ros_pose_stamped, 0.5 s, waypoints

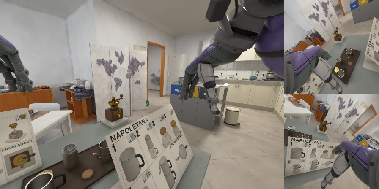R 448 -211 379, 0 0 -100, 100 0 0, 96, tips 15 -12 123, 21 106 124, 4 106 125, -13 107 122. L 460 197 418, 0 0 -100, -100 0 0, 96, tips 15 12 123, 21 -106 124, 4 -106 125, -13 -107 122. Base. Head -12 13. Camera 205 -18 461, 95 -20 -23, -21 -98 0
right_pose: {position: {x: 0.4477, y: -0.2115, z: 0.3786}, orientation: {x: -0.707, y: -0.707, z: 0.000, w: 0.000}}
right_gripper: {position: 0.0960}
right_thumb: {thumb_x: 0.0149, thumb_y: -0.0120, thumb_z: 0.1231}
right_index: {index_x: 0.0211, index_y: 0.1056, index_z: 0.1242}
right_middle: {middle_x: 0.0039, middle_y: 0.1063, middle_z: 0.1253}
right_ring: {ring_x: -0.0125, ring_y: 0.1067, ring_z: 0.1216}
left_pose: {position: {x: 0.4598, y: 0.1969, z: 0.4184}, orientation: {x: 0.707, y: -0.707, z: 0.000, w: 0.001}}
left_gripper: {position: 0.0960}
left_thumb: {thumb_x: 0.0150, thumb_y: 0.0120, thumb_z: 0.1231}
left_index: {index_x: 0.0211, index_y: -0.1057, index_z: 0.1242}
left_middle: {middle_x: 0.0040, middle_y: -0.1062, middle_z: 0.1253}
left_ring: {ring_x: -0.0125, ring_y: -0.1069, ring_z: 0.1215}
base: {forward: 0.0000, left: 0.0000, turn_left: 0.000}
head: {pan: -0.208, tilt: 0.229}

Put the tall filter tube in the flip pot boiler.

right_pose: {position: {x: 0.4464, y: -0.2121, z: 0.3785}, orientation: {x: -0.707, y: -0.707, z: 0.000, w: 0.000}}
left_pose: {position: {x: 0.4589, y: 0.1955, z: 0.4190}, orientation: {x: 0.707, y: -0.707, z: 0.000, w: 0.000}}
base: {forward: 0.0308, left: 0.0368, turn_left: -0.080}
